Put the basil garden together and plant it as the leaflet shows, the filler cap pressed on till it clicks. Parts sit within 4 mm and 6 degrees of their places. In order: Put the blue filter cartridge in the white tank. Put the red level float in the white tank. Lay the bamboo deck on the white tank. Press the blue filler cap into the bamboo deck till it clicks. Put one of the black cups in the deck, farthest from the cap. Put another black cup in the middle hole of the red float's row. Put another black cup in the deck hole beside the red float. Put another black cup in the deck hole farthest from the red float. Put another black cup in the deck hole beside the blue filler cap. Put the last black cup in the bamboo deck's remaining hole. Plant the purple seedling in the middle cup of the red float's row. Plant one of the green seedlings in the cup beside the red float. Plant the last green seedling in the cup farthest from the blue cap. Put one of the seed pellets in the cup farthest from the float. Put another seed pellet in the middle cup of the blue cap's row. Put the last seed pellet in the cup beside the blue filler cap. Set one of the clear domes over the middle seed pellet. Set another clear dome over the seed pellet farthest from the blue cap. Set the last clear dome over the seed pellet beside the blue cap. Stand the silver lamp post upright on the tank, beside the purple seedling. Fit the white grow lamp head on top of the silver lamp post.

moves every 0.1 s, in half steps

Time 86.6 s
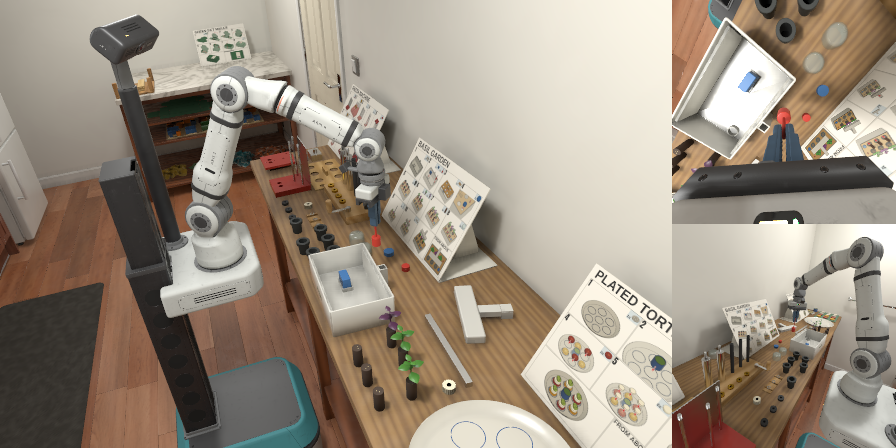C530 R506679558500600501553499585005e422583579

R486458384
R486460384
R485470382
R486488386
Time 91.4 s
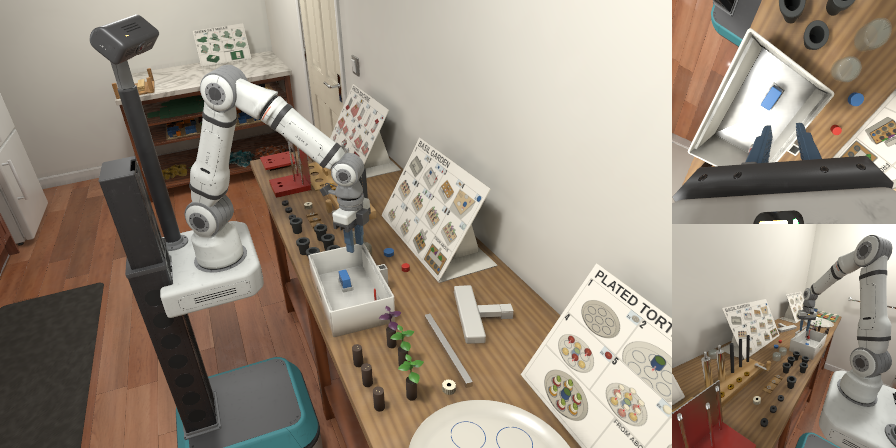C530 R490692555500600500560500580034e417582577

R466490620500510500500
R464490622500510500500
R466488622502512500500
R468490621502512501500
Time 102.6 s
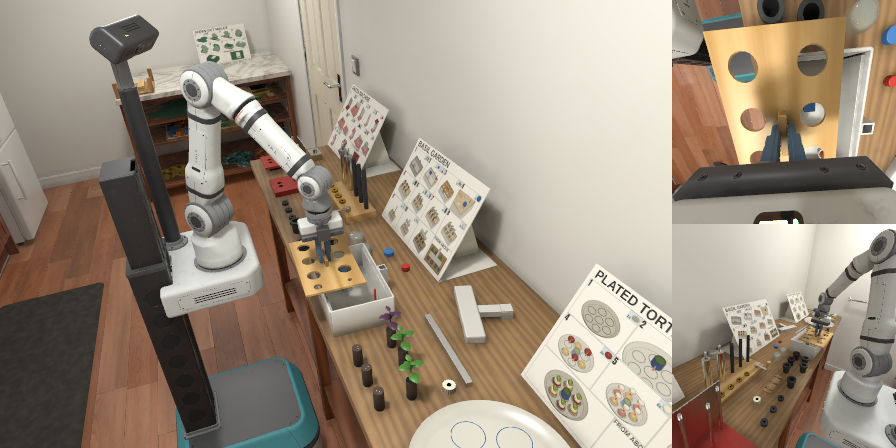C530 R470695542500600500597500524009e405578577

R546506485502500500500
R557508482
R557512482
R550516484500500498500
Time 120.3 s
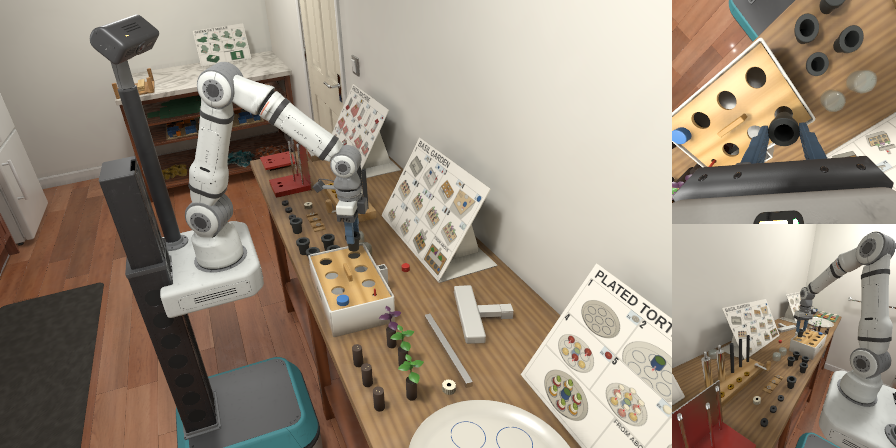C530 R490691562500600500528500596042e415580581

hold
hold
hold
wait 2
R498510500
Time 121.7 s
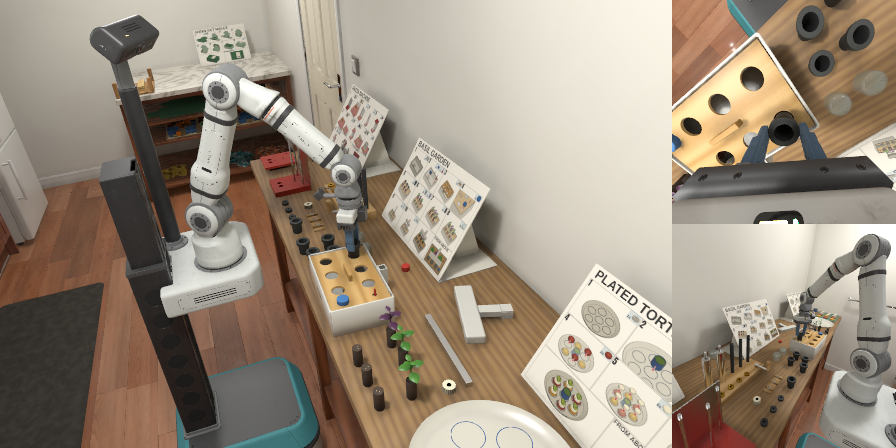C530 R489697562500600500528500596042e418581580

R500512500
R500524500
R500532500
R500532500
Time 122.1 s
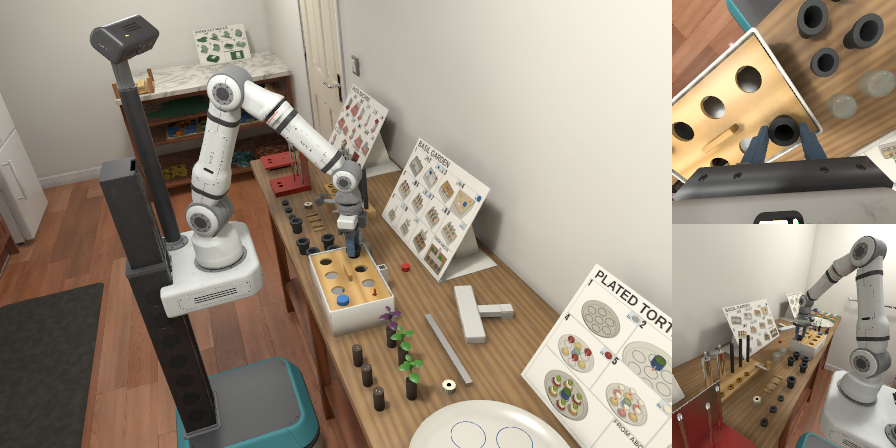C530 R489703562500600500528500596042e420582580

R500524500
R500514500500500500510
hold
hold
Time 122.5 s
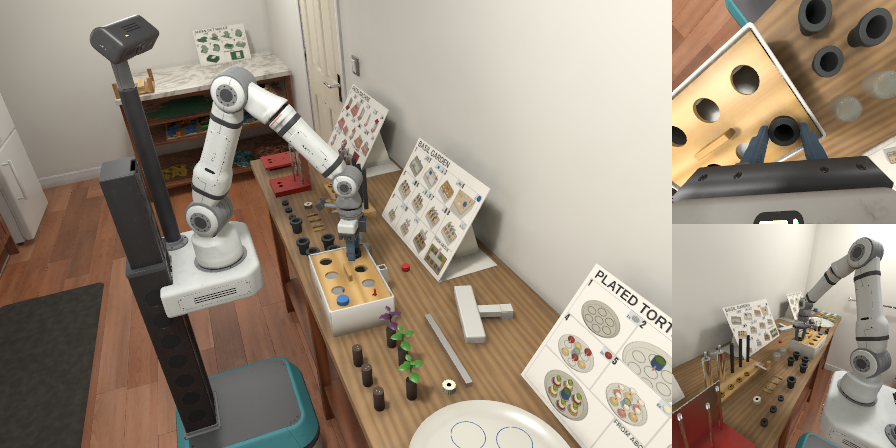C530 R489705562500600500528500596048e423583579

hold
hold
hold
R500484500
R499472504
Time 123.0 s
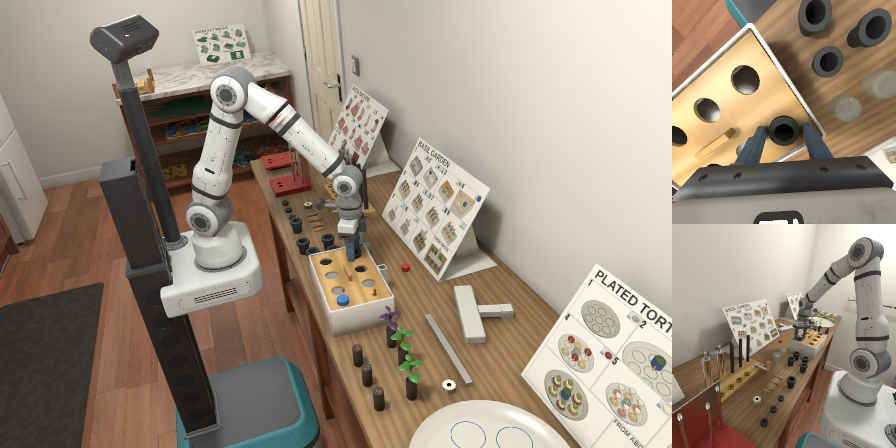C530 R489704562500600500528500596052e422583579

R489468521
R478476545500500500510
R465486575
R454498598
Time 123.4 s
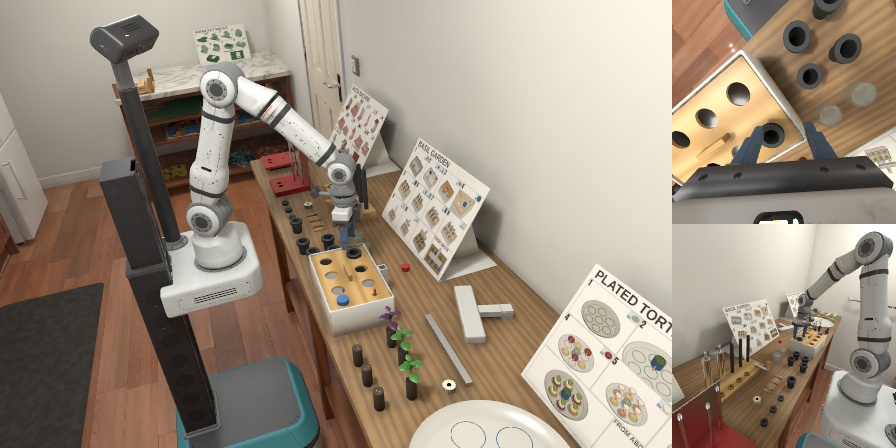C530 R485699572500600500528500596063e414580584

R451506609
R449510610
R451518603
R455526592
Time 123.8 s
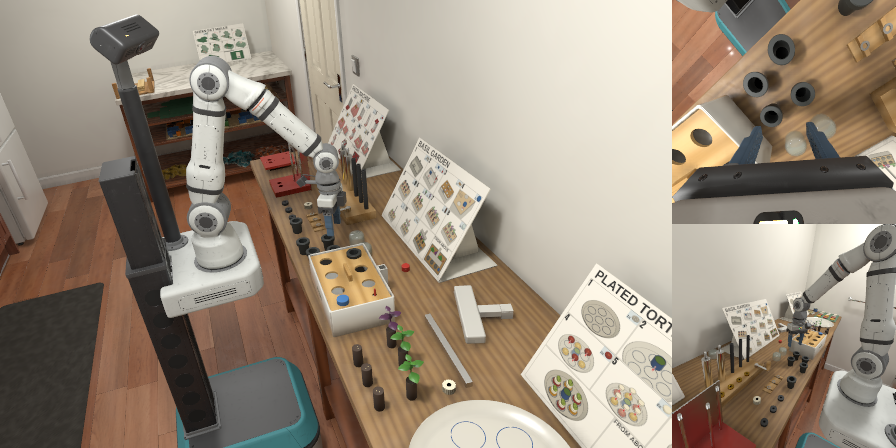C530 R474701595500600499528501596062e407578591

R470532563
R486530534
R495520514
hold
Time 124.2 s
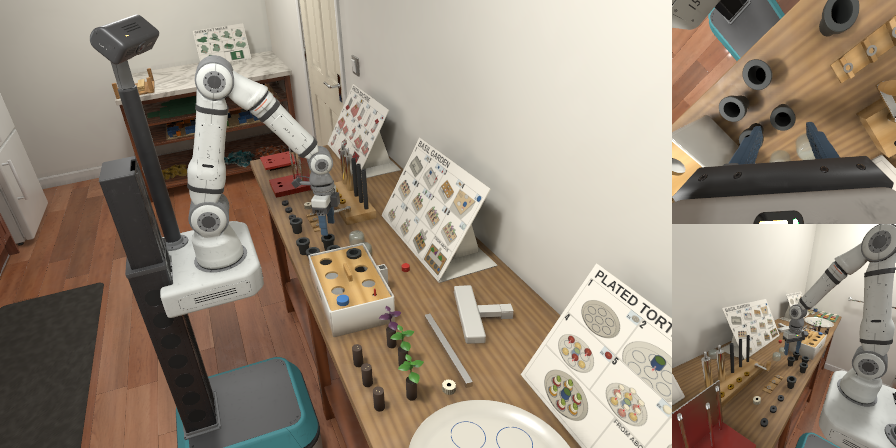C530 R470707604500600500528500596062e409578593

hold
hold
hold
R498512499
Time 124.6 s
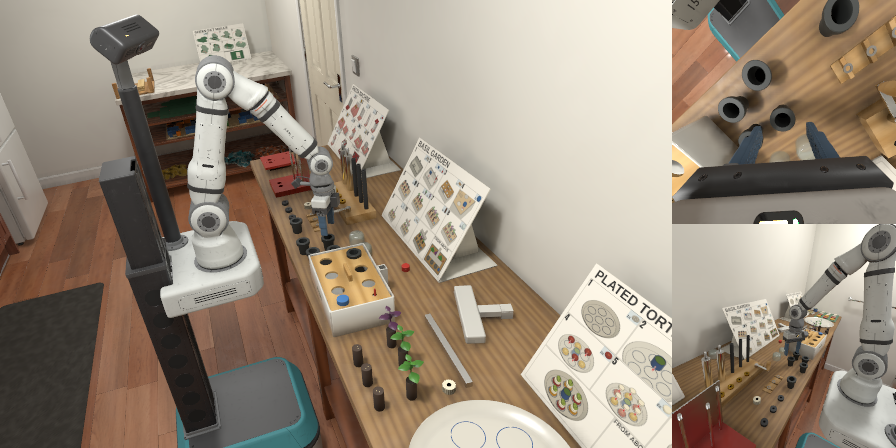C530 R470707604500600500528500596062e409578593

R495528497
R498538499
R500540498500500500488
R498530499
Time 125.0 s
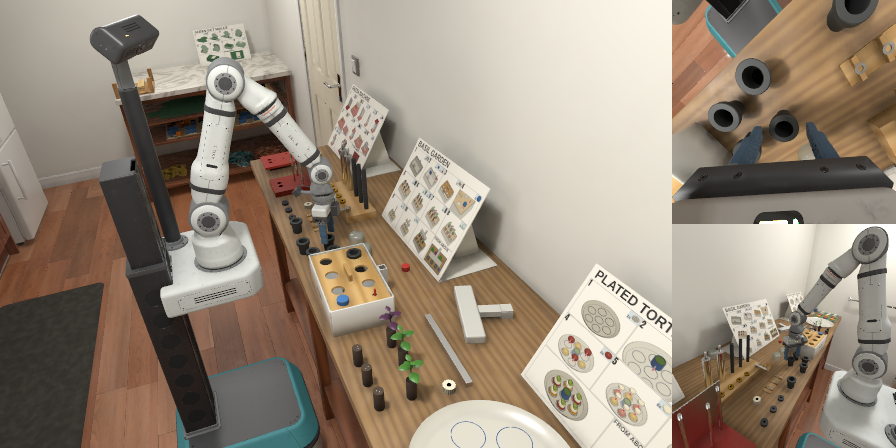C530 R469716603500600500528500596062e415580594

R498518500
hold
hold
R500498500500500500460
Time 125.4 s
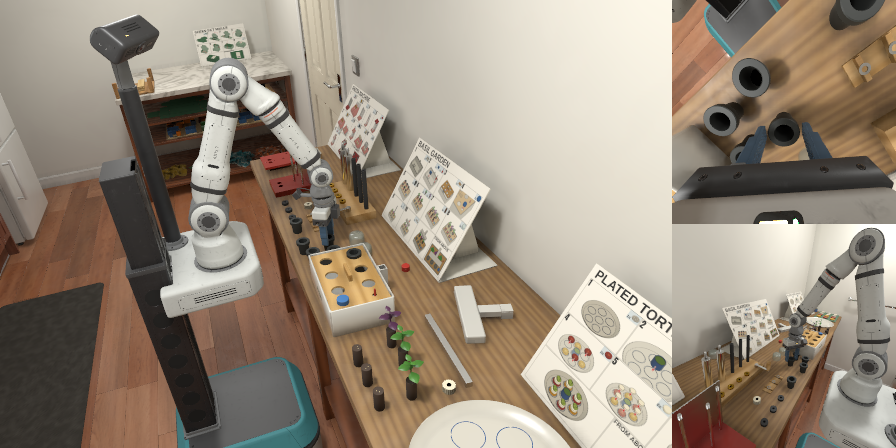C530 R469717604500600500528500596046e417581595

R500500500500500500460
R500500500500500500460
R500500500500500500490
R500500500500500500490
R500500500500500500490
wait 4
R500482500
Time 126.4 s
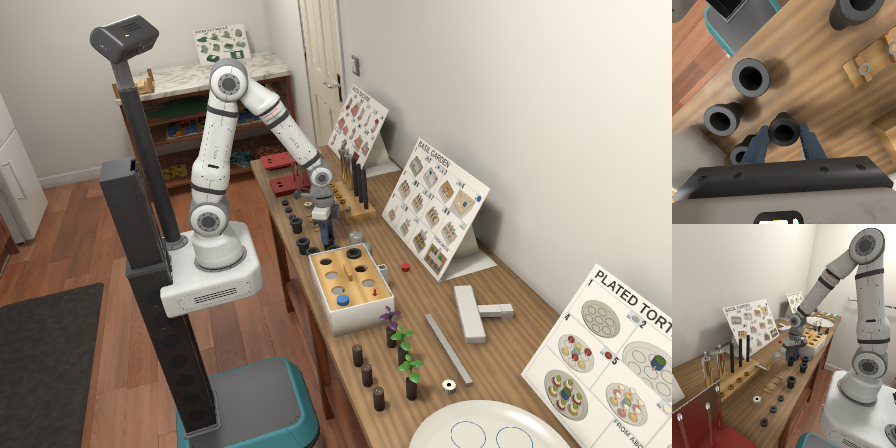C530 R469717604500600500528500596042e417581595

R500462498
R500444498
R503436489
R519434454
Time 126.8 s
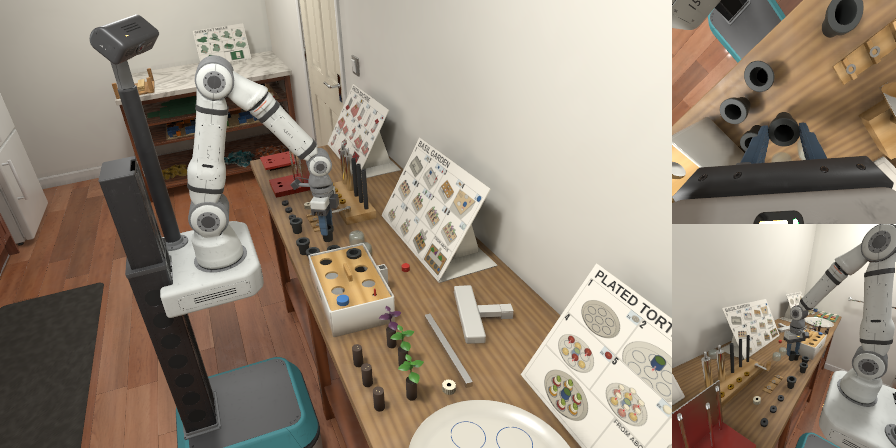C530 R469706603500600500528500596042e407578593

R535436417
R542444397
R545450392
R545452390
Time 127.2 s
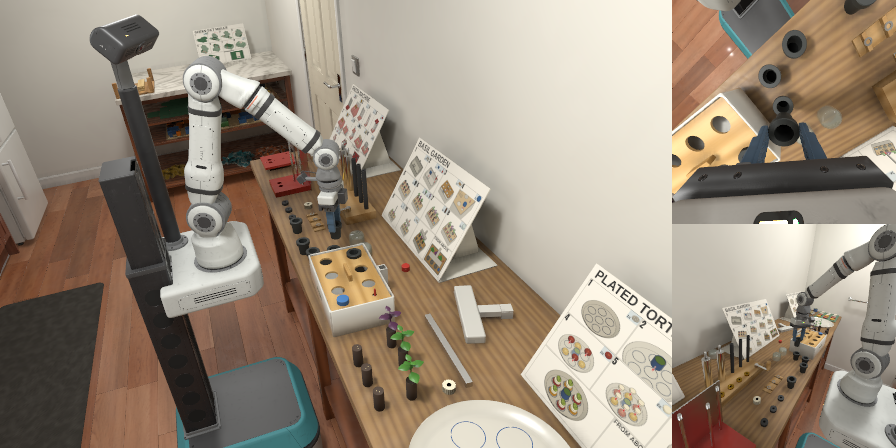C530 R478693582500600501528499596042e404577588

R547454389
R546458388
R546466388
R544492394
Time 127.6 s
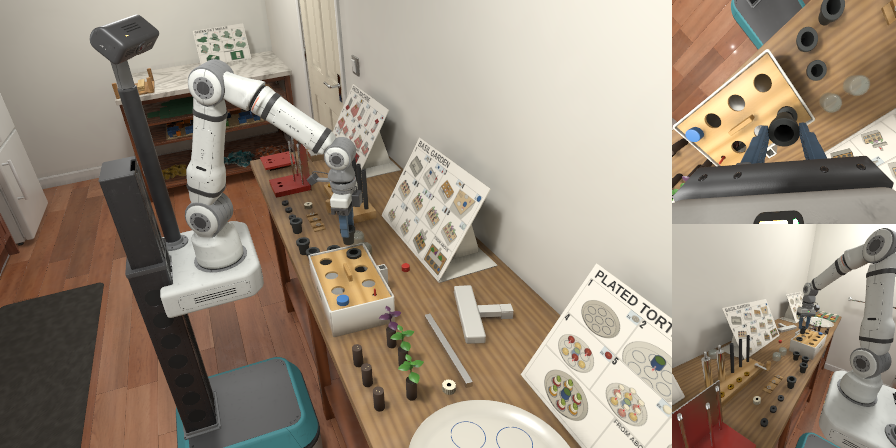C530 R488684558500600501528499596042e410579581

R539522408
R525538442
R511538477
R503524495
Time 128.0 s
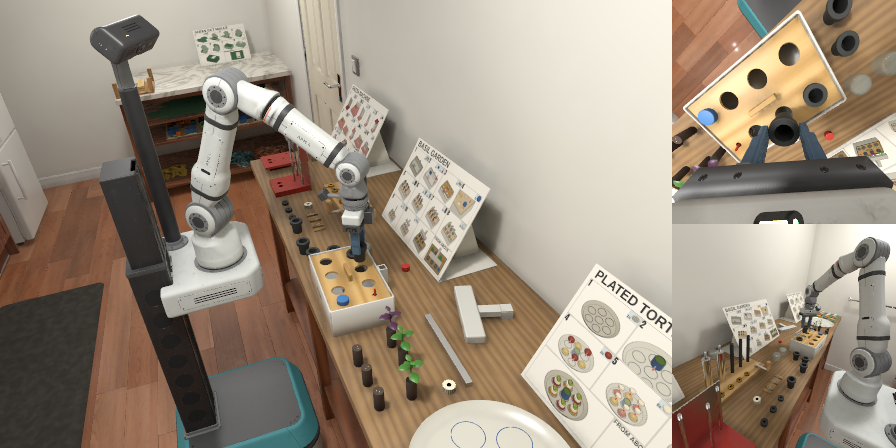C530 R493690545500600500528500596042e419583575

hold
hold
hold
hold
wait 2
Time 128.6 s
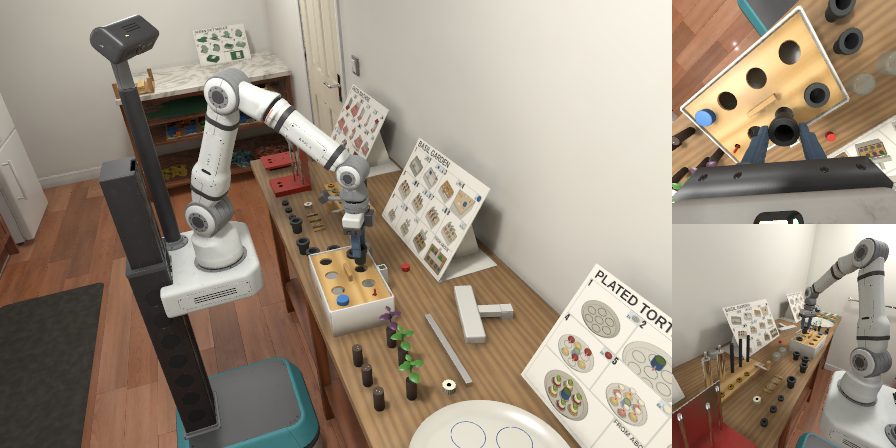C530 R494691545500600500528500596042e420583574

R500510500
R500520500
R500524500
R500522500
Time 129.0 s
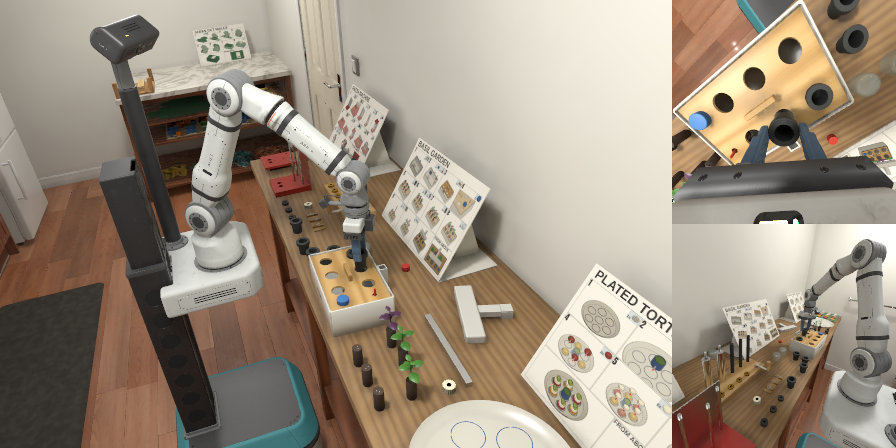C530 R494695545500600500528500596042e422584574

R500516500
R500510500
hold
R498502500
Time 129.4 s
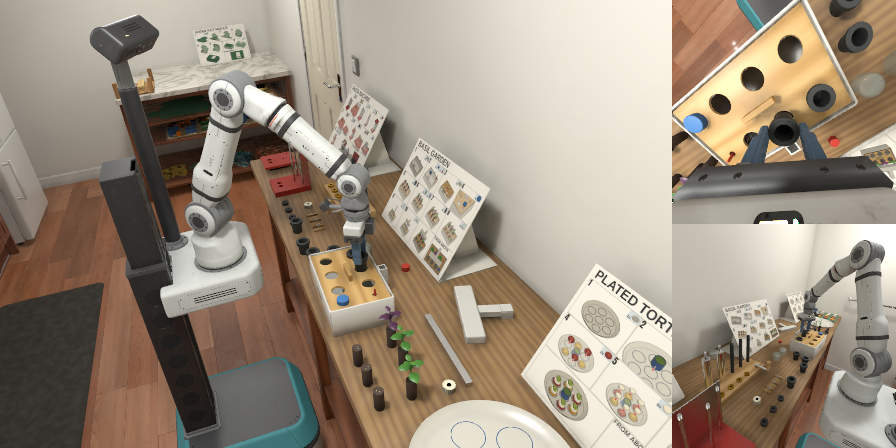C530 R494697545500600500528500596042e423584573

hold
R500500500
R500500500
R500510500
R500524500
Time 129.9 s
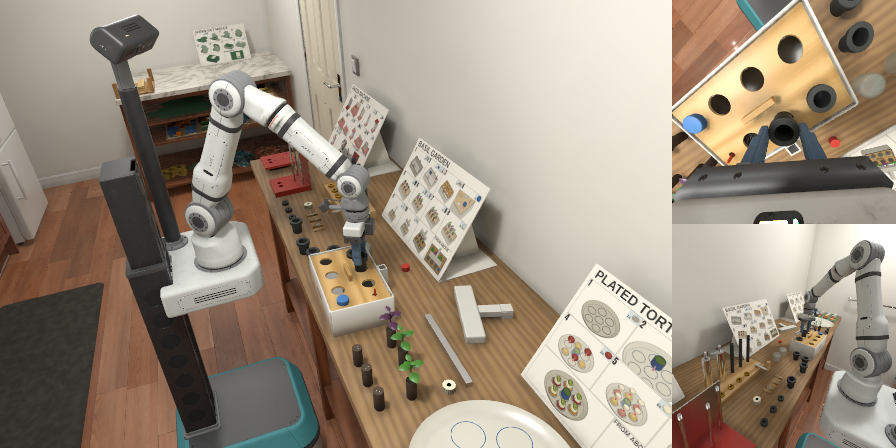C530 R493698545500600500528500596042e423585573

R500532500
R502532501
R500524502
R500512500500500500510
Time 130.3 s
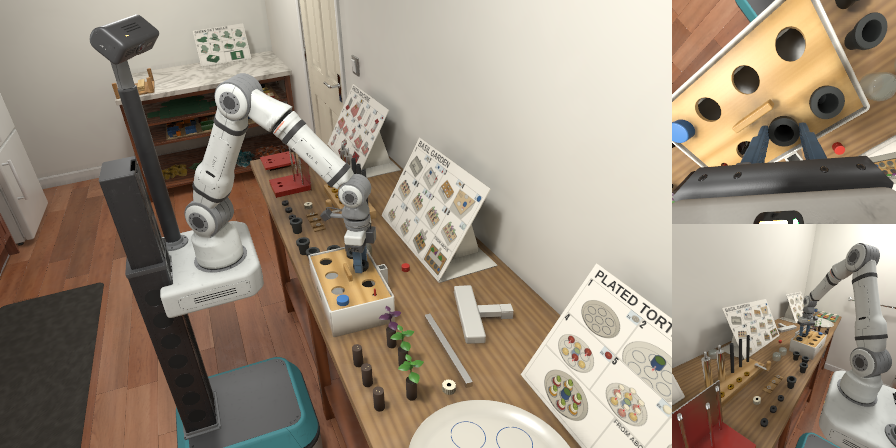C530 R494705545500600500528500596042e427586572

R500504498
hold
R500500500
hold
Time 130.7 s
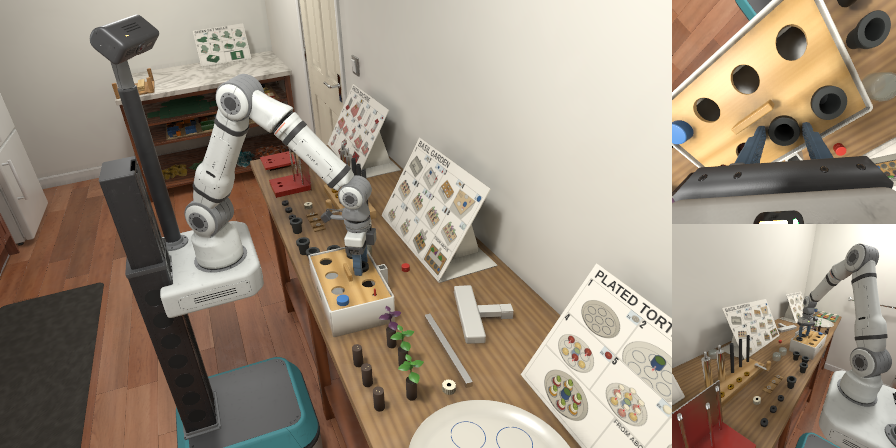C530 R494705545500600500528500596052e427587571

hold
hold
R500486500
R498468500
R498450500
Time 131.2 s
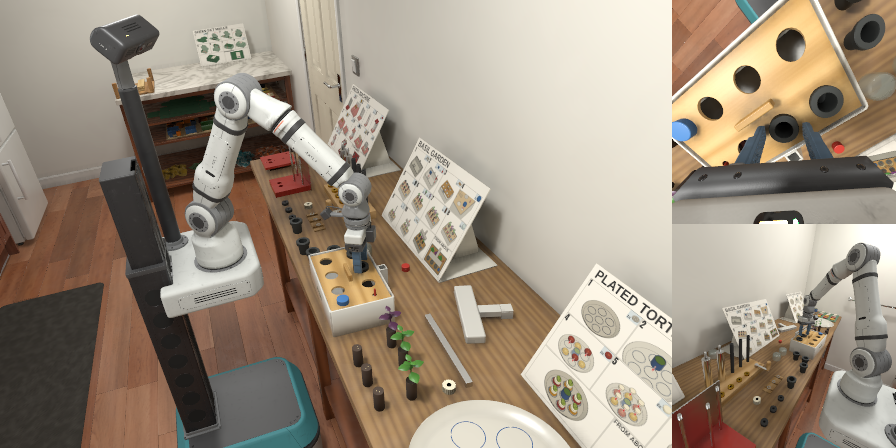C530 R494702545500600500528500596052e425586572

R492444508500500502510
R465462540502500508500
R434488574503500514500
R417506591504500516500
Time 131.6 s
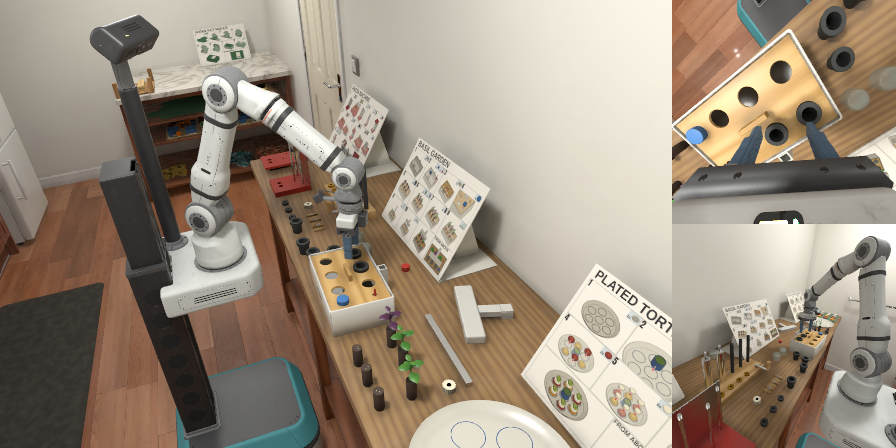C530 R486694554495600501528500596062e417581577

R414514593506500517500
R416520593507500519500
R417524591507500519500
R420530586506500517500
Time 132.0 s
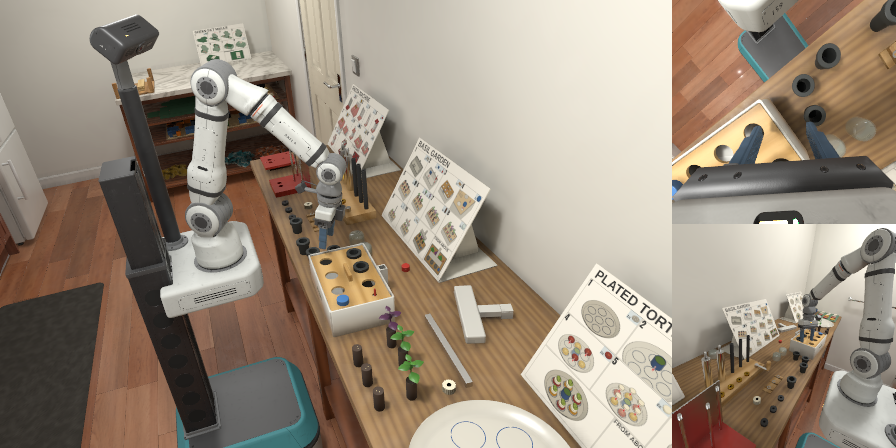C530 R468698573482598505528500596062e410579584

R429536577505500513500
R453538553504500507500
R476532529
R492520510502500501500
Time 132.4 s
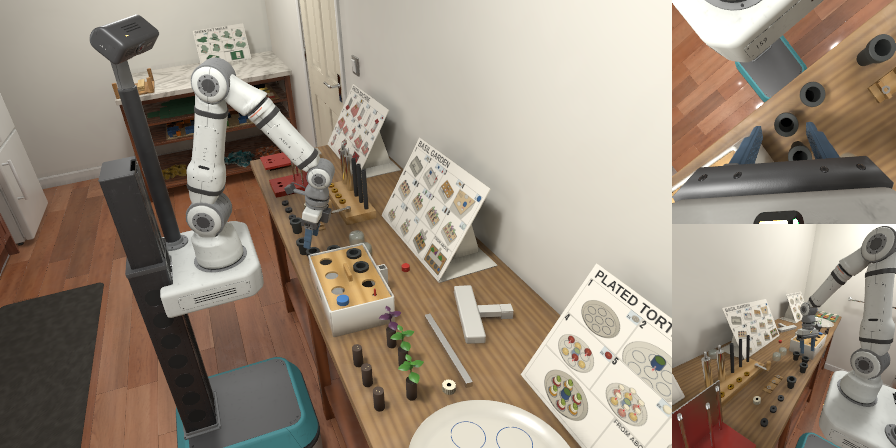C530 R457706585476597507528500596062e410578587

hold
hold
hold
hold
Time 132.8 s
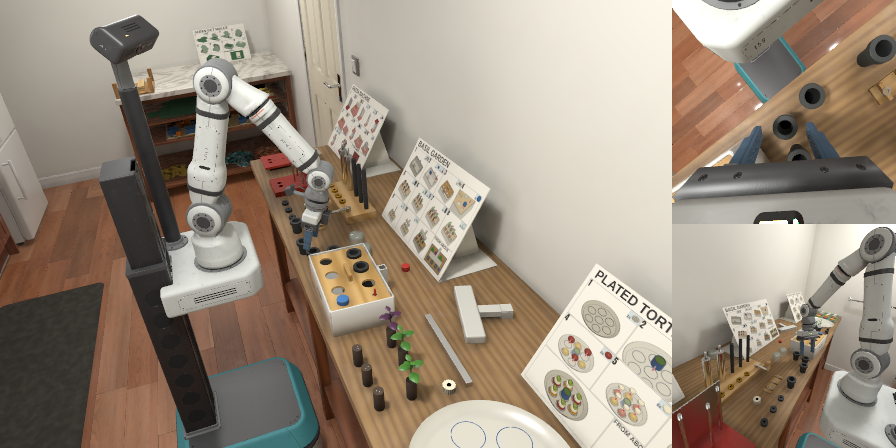C530 R456707586475597508528500596062e411579587

R500514500
R500528500
R502538500
R502540501500500500488
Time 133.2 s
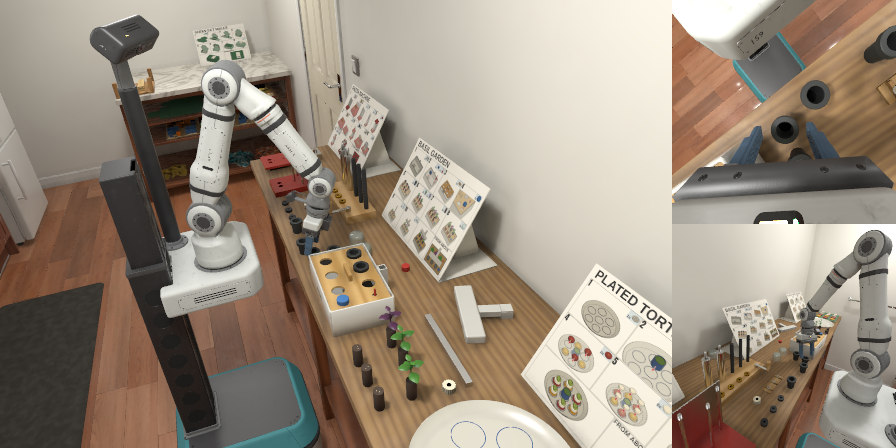C530 R457713586475597508528500596062e416580586

R500530500
R500516500
R500506500
hold
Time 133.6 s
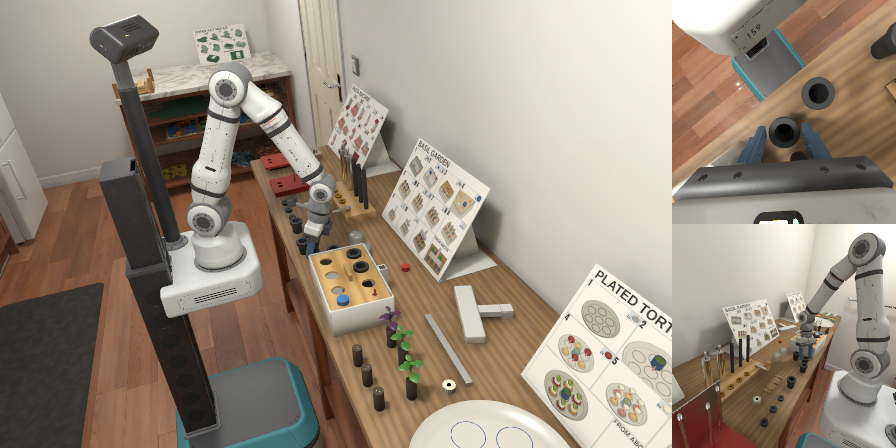C530 R457717586475597508528500596050e420582586

hold
R500500500500500500460
R500500500500500500460
R500500500500500500460
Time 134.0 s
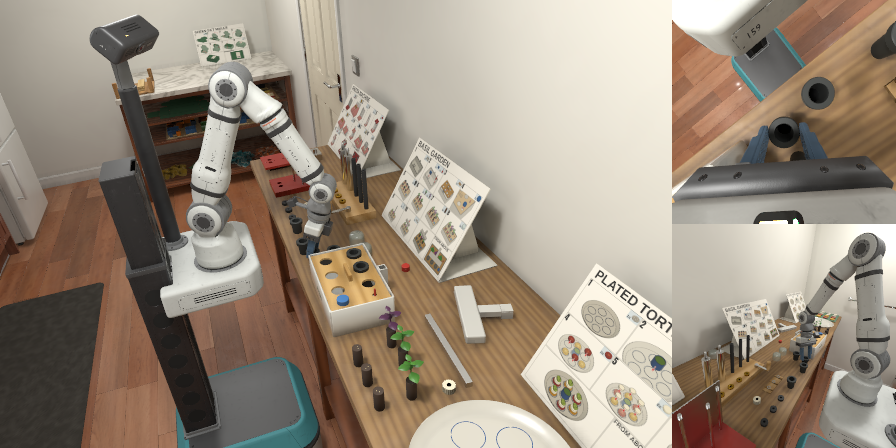C530 R457717586475597508528500596043e420582586

R500500500500500500490
R500500500500500500490
R500500500500500500490
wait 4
R500482500
R500460500
R498444499
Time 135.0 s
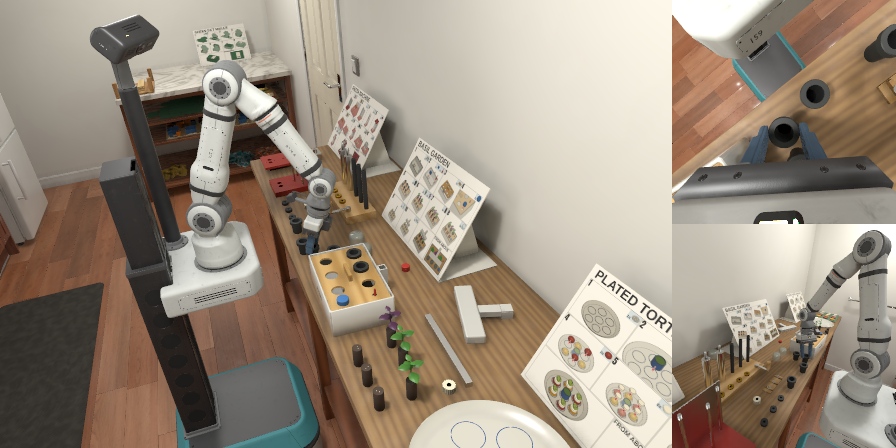C530 R457711586475597508528500596043e416580586

R501434496
R515422478500504500500
R530416455500508500500
R549430430500510502500
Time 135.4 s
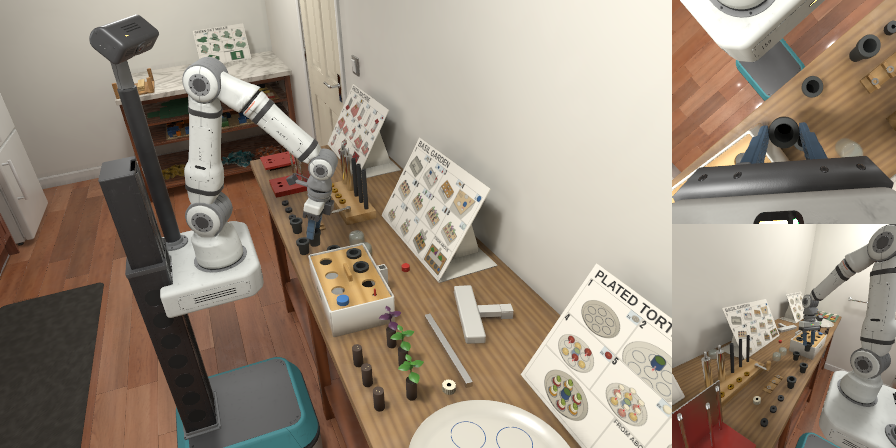C530 R461694579476597509532499595043e405577586

R561450413499512502500
R569464403498514500500
R568470401498514500500
R568472401500514500500
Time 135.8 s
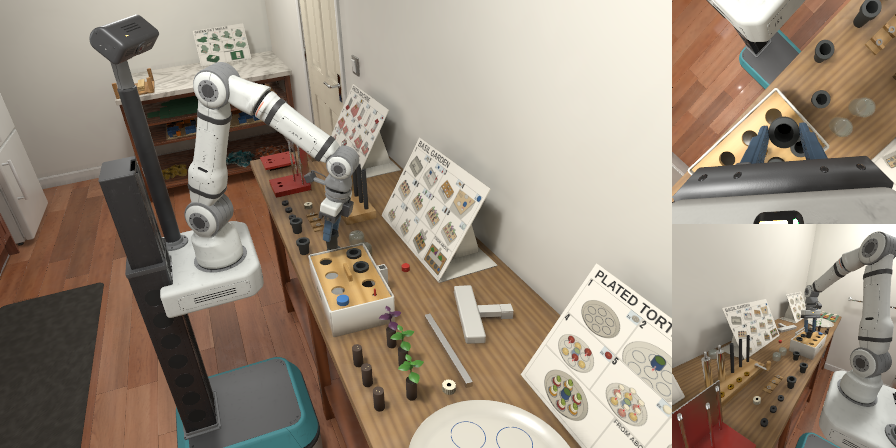C530 R476686558476597511542500591043e413580579

R570474400500512500500
R570476400498512500500
R569484403498512500500
R562512410500510500500
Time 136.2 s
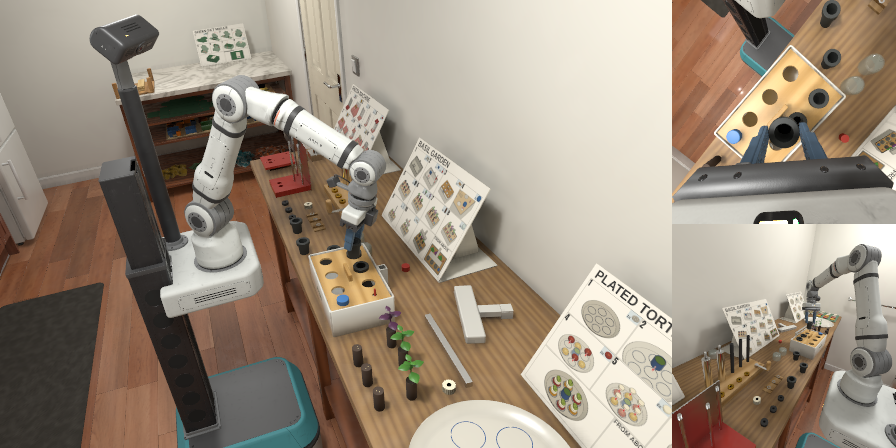C530 R491681537477596513550500587043e426587569

R553538423500508500500
R534546453
R514540482
R503524497498500499500
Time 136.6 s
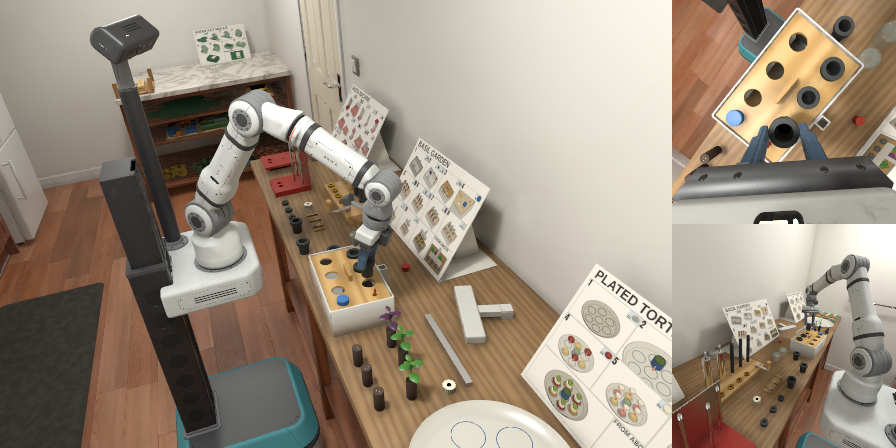C530 R497690529477596514552500585043e435594561

hold
R500502500
hold
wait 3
R500510500
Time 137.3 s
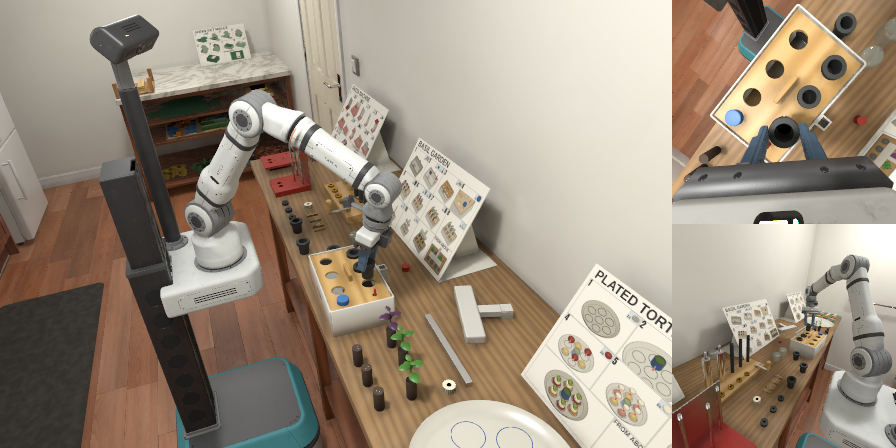C530 R497691529478597514552500585043e436594561

R500520500
R500524500
R500522500
R500518500
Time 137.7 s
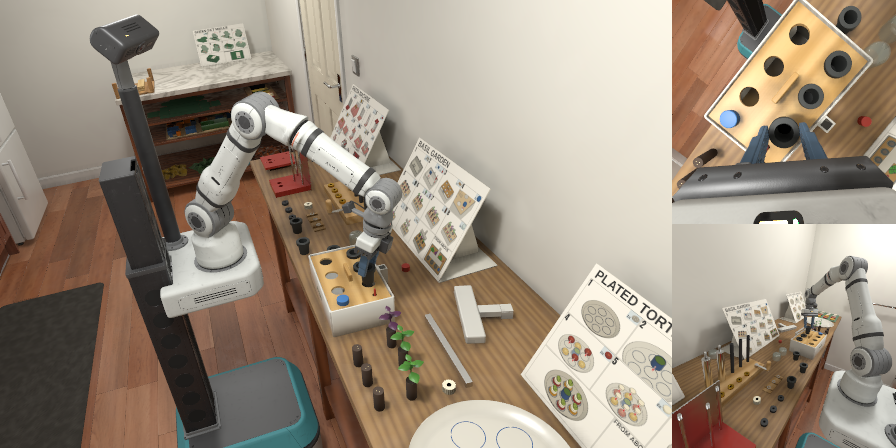C530 R497695529478597514552500585043e437596560

R500510500
R500504500
hold
hold
hold
